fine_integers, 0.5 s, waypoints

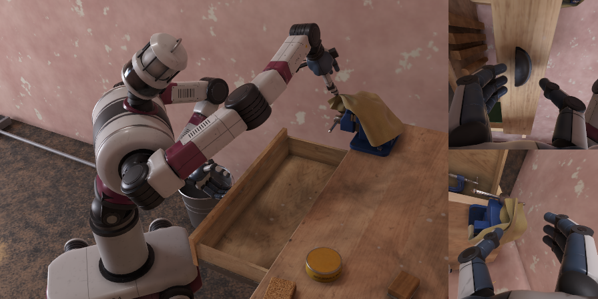R 811 57 354, 47 21 -86, 18 93 33, 70, tips 0 -45 145, 23 43 147, 0 43 146, -23 43 146. L 422 36 50, 71 -70 -1, 0 -1 100, 55, tips 0 37 145, 23 -36 146, 0 -35 146, -23 -36 147. Camera 187 -1385 1240, 14 80 -59, 97 -24 -10
81083,5726,35373,3588,26266,3877,6964,0,-4452,14493,2303,4293,14676,0,4282,14632,-2303,4288,14633,42248,3625,4957,14886,6178,6184,5507,0,3745,14461,2303,-3581,14619,0,-3531,14613,-2303,-3583,14651

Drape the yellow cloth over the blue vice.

77639,4201,43626,3592,26288,3874,7034,0,-4495,14494,2303,4269,14671,0,4269,14627,-2303,4238,14621,42221,3633,4962,14887,6179,6189,5571,0,3752,14452,2303,-3616,14622,0,-3567,14617,-2303,-3549,14600
